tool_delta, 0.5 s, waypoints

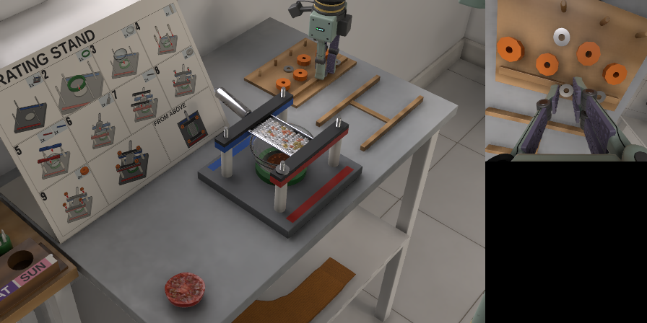R 179 848 1207, 0 100 0, 44 0 90, 21. Base. Camera 882, 0 68 73, 100 0 0

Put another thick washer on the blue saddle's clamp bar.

R500493459500500500498 B500500500
